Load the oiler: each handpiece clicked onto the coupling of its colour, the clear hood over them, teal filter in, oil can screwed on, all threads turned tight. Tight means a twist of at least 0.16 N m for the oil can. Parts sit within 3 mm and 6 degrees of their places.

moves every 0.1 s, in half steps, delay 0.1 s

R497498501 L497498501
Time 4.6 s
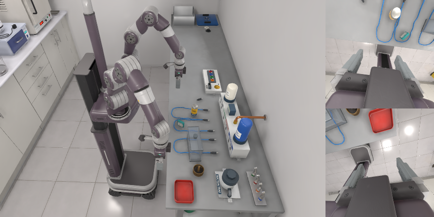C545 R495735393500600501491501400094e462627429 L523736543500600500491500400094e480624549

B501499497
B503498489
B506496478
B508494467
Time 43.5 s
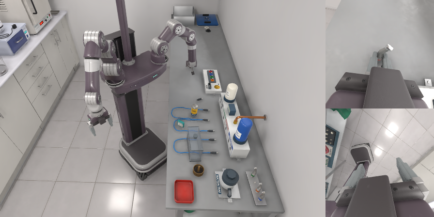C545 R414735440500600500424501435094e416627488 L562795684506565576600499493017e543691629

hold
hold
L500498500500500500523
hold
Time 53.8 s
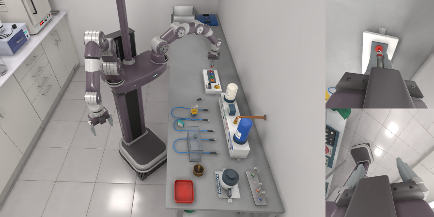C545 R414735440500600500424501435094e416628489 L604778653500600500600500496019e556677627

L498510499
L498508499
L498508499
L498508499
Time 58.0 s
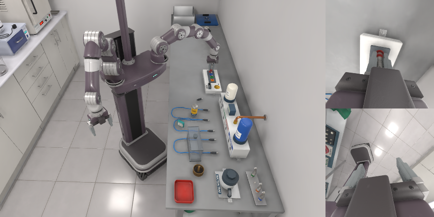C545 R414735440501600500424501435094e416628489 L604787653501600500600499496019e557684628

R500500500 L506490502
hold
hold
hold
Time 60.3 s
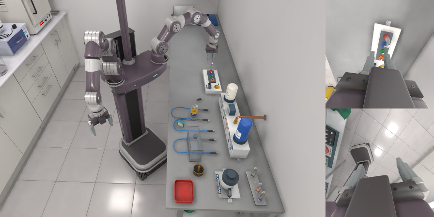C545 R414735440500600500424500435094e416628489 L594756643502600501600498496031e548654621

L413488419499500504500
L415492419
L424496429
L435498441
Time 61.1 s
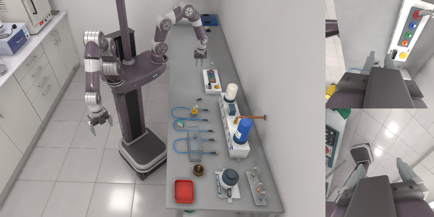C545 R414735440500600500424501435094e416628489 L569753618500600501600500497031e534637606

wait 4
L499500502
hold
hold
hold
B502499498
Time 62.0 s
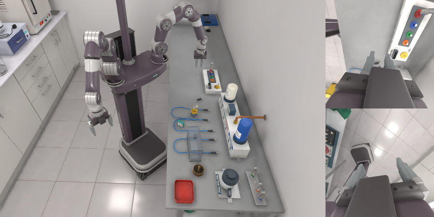C545 R414735440500600500424501435094e416628489 L569754618500600500600500497031e534637606

B510494490
B522487479
B534480467
B543474458
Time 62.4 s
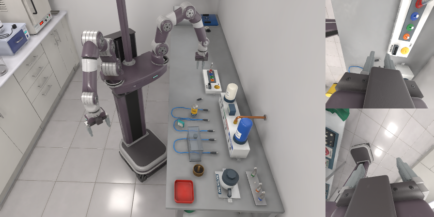C545 R408734434501600500421500439094e413628481 L572754604500600499600500491031e537637592

B550469451
L497498495500500500500 B554466447
B554466447
B550468450
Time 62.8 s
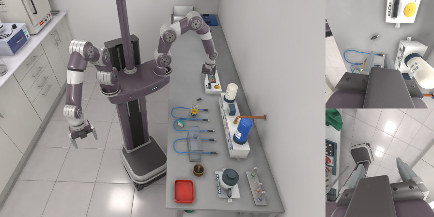C545 R391735414500600500412501452094e403628461 L579754557500600500597500476031e542637553

B544472455
B537477463
B526484474
L502500507 B514492487
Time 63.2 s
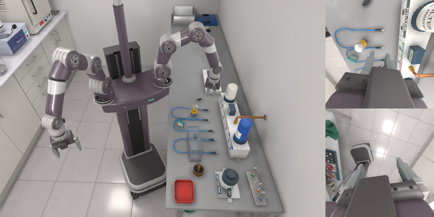C545 R376736401501600501408501462094e393627449 L578753523500600500594500466031e542637524

B508497493
B513499490
B524499481
B537497472
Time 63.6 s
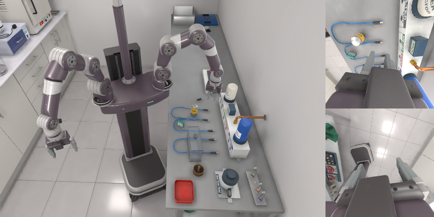C545 R374734402501600500407500464094e393627446 L579753519500600499593500464031e542637519

B549495464
B557494458
B562494454
B563493452
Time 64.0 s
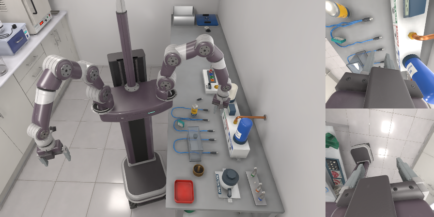C545 R368735388500600500403501474094e391628433 L584754482500600500589500454031e547637491

B562493453
B557494456
B551495462
B542496469
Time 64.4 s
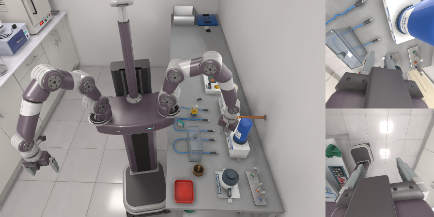C545 R358735375501600500401501487094e387628417 L585754439500600500582500442031e549637453

B531497477
B517499486
hold
hold
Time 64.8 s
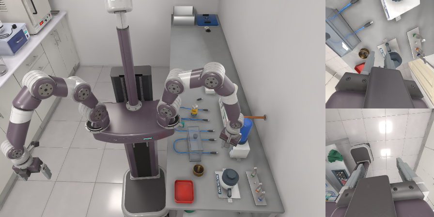C545 R352735369501600500400501493094e384627409 L583754420500600500578500438031e548637433

hold
hold
hold
hold
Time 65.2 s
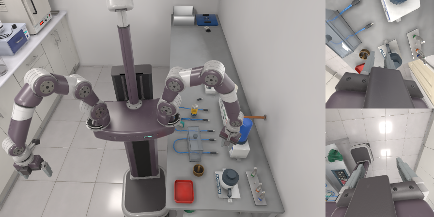C545 R353735371501600500400501493094e383628408 L583754422500600500578500438031e548637433

hold
hold
hold
L513502485501506498500
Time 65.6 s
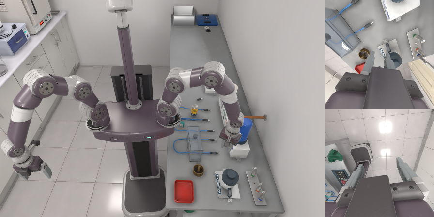C545 R353735370501600500400501493094e383628408 L583754421500600500578500438031e548637433

L531508464503512499500
L552514439503524497500
L568520421504536493500
L579524408508546490500
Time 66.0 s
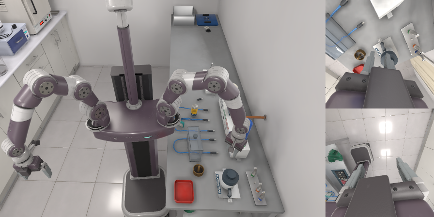C545 R353735370501600500400501493094e383628408 L591756413501600502570500429031e552641428

L584524403506552487500
L587522400504556487500
L585522402504558487500
L582524403502554486500
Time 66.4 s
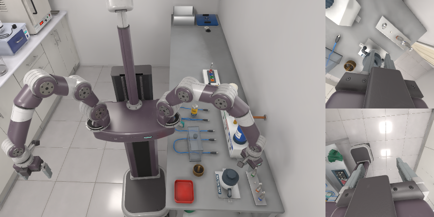C545 R353735370501600500400501493094e383628408 L609761392510599505539501408031e559653416

L579526406501550485500
L569526419499540489500
L555522436499530491500
L537520457498520493500
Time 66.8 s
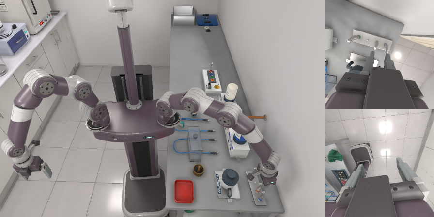C545 R353735370501600500400501493094e383628408 L625767373519598502505501400031e566673405

L523516474497512495500
L510508489
L503500497
hold
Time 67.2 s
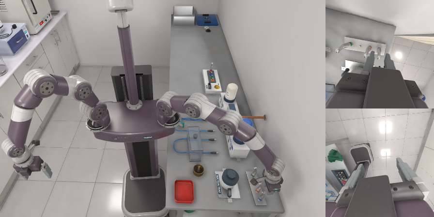C545 R353735370501600500400501493094e384627408 L628770369521598500500500400031e567678403

hold
hold
hold
L499496504
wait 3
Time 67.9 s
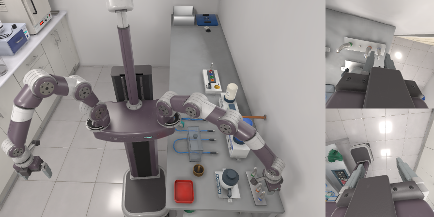C545 R353735370501600500400501493094e384628408 L629770369521598500500500400031e567678403

L496518501
L494542500
L496568501
L499582502
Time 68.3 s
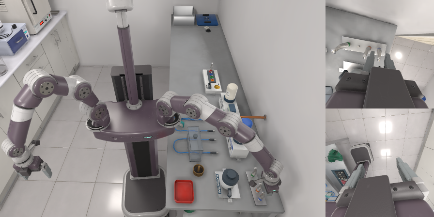C545 R353735370501600500400501493094e383628408 L628776369521598500500500400031e568681403

L499582502
L499570502
L499548502
L497532501
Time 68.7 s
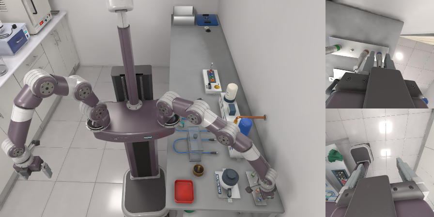C545 R353735370501600500400501493094e384628408 L628793369521598501500500400031e569698402

L499514502
hold
hold
L497498501500502500469
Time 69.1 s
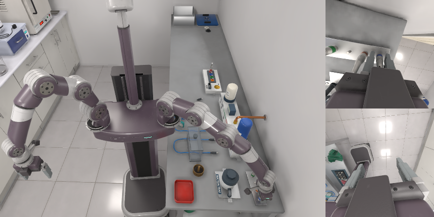C545 R353735370501600500400501493094e384627408 L628795369521598500500500400031e568700402

hold
hold
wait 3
L499478502
L499456502
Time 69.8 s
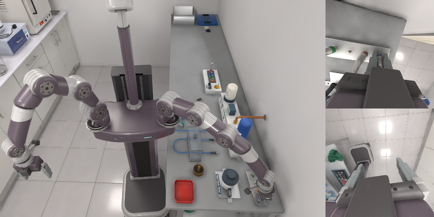C545 R353735370501600500400501493094e383628408 L628795369521598500499500400019e568699402

L499428502
L497410503
L495394503
L489394507
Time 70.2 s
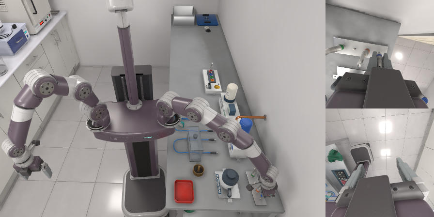C545 R353735370500600500400500493094e384627408 L628780369521598500499500400019e568683403

L475398517
L456408530
L438422541
L425438549
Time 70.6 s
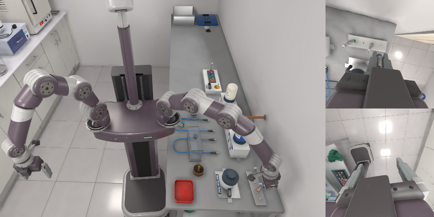C545 R353735370500600500400500493094e384628408 L623762372522598500499500400019e564667405

L417456555
L414468558
L411478559
L414486556
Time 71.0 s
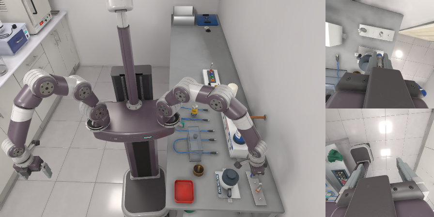C545 R353735370501600500400501493094e384628408 L607753382522598500499500400019e553648412

L425492549
L438494541
L456496532
L470500522
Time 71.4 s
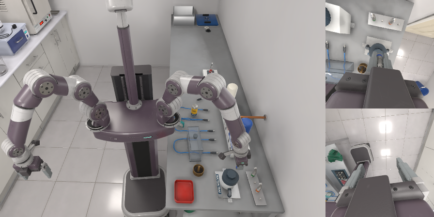C545 R353735370501600500400501493094e384628408 L592750392522598500499500400019e544640417

L484500511
hold
hold
hold
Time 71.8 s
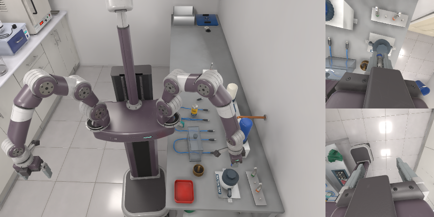C545 R353735370501600500400501493094e383628408 L588751395521598500499500400019e542638419

hold
hold
B495500502
B485501505
L500498506498500499500 B473502509
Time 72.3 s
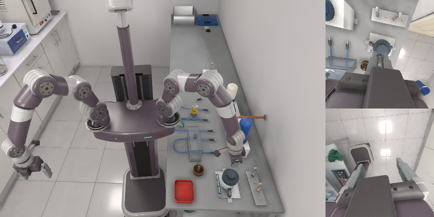C545 R353736371501600501400501492094e384627410 L588751397521598501500501400019e542638422

B463503513
B453503517
B445503520
B439504522
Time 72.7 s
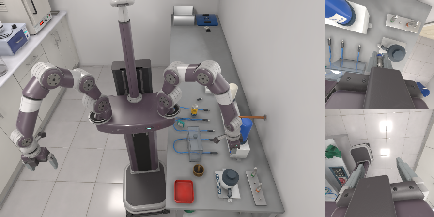C545 R357735384501600500401501489094e385627421 L590751419521598501504500400019e543638438

B435504523
B432504524
B430504525
B431504525
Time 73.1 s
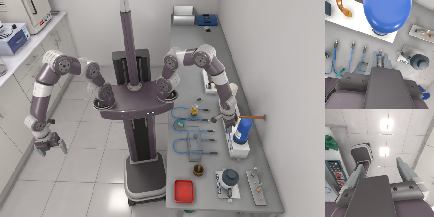C545 R362735404501600500402501482094e387627443 L592751455521598502511500401019e544638470

B433504524
B438504522
B444504520
B452503517
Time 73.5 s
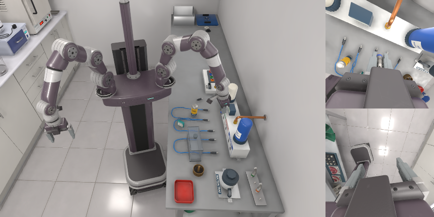C545 R365735426501600500403501475094e388628466 L591751492521598503517499402019e543638504

B461502514
B472502510
B483501506
B493501502
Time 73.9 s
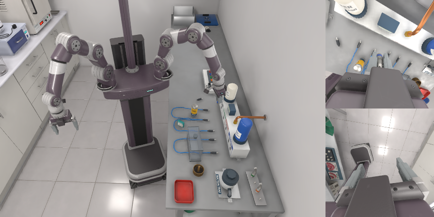C545 R366735439501600500404501472094e388628481 L590750514521598504521499402019e540638526

hold
hold
hold
hold
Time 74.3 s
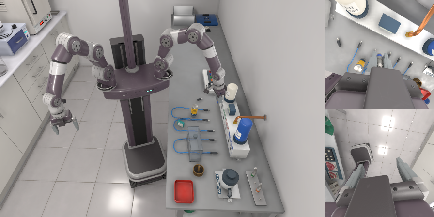C545 R366735437501600500404501471094e388628482 L590751512521598504521500402019e540638527

hold
hold
hold
hold
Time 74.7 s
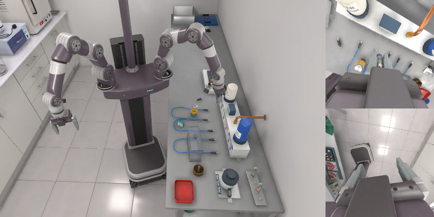C545 R366735438501600500404501472094e388628482 L590751513521598504521500402019e540638527

L501500521500496500500
L505500548500492500500
L509500576500484500500
L512502599500478500500
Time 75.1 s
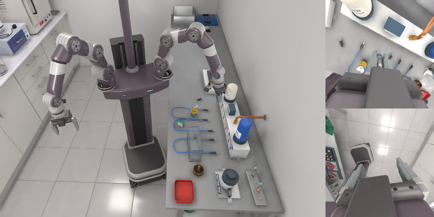C545 R366735438501600500404501471094e388628482 L591751521520598505527500404019e541638531

L514502612500474500500
L513502616502472501500
L513502616502468501500
L515502614503466499500
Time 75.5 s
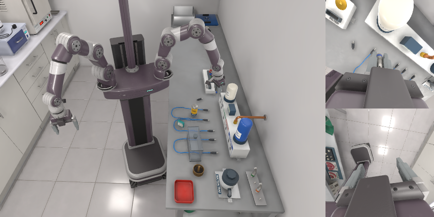C545 R366735438501600500404501472094e388628482 L593752542519598508543499410019e543638539

L514502616503464499500
L514502616502464501500
L513502616502462501500
L513504616502462501500
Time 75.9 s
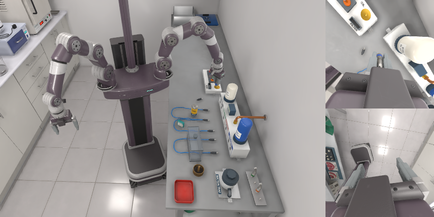C545 R366735438501600500404501472094e388628482 L596753568515598513567499426019e547640554

L514502616503462499500
L514502616503462499500
L514502616501460498500
L513502616500462500500
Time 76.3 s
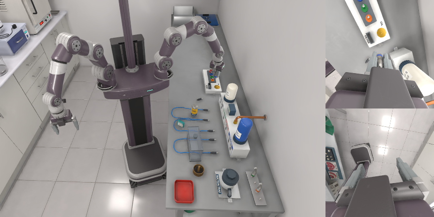C545 R366735438501600500404501471094e388628482 L599754592512598517585499447019e549645566

L513502616502464501500
L513504614502464501500
L513508614503464499500
L513512614503466499500
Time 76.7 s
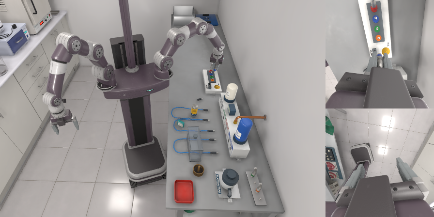C545 R366735438501600500404501471094e388628482 L601755613507598518594500467019e552651575

L514518612502470501500
L513528607502472501500
L512548592503474499500
L508566572503478499500
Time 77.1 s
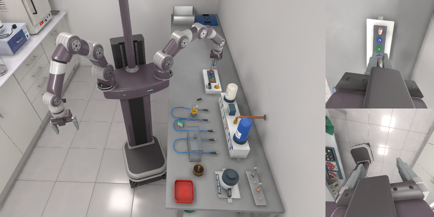C545 R366735438501600500404501471094e388628482 L604762638502598519599500490019e556670590

L504574539503486499500
L502572513
L500556500
L499538496
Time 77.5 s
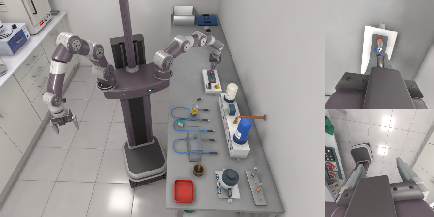C545 R366735438501600500404501472094e388628482 L604775644501598520600500496019e557682594

L499518496
hold
hold
hold
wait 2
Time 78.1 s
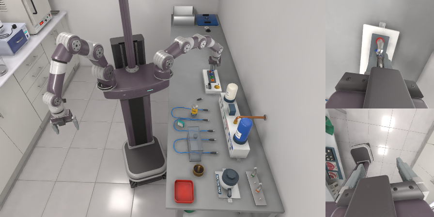C545 R366735438501600500404501471094e388628482 L604779643501598520600500496019e558687594

L499496496
hold
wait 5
L496498499
L491500501
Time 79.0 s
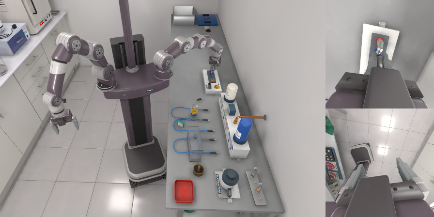C545 R366735438501600500404501471094e388628482 L605779643501598520600500496019e558686594

L489502503
L493506502
L498508499
L499508497
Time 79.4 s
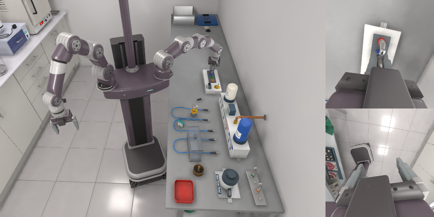C545 R366735438501600500404501471094e388628482 L603780643501598520600500496019e557687594

L499508497
L498508499
L498508499
L498508499
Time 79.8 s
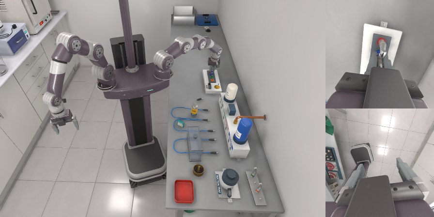C545 R366735438501600500404501471094e388628482 L603782643501598520600500496019e557689594

L499510497
L499510497
L501508498
L498508499
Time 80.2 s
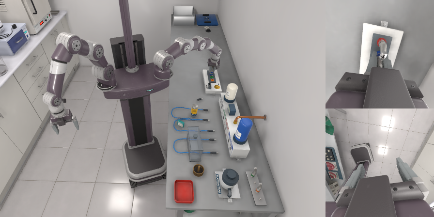C545 R366735438501600500404501471094e388628482 L603785643501598520600500496019e557691594

L498508499
L498512499
L498516499
L498498499
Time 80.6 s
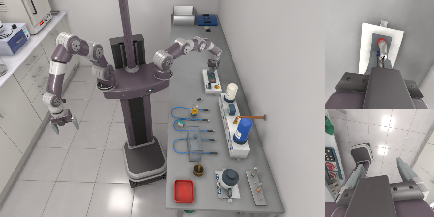C545 R366735438501600500404501472094e388628482 L603785643502598521600499496019e557692594

hold
hold
hold
hold
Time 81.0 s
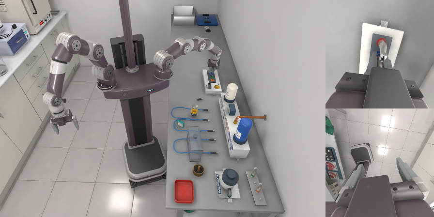C545 R366735438500600500404500471094e388628482 L603785643501598520600500496019e557692594

hold
L499502497
L499506497
L499510497
L499516497
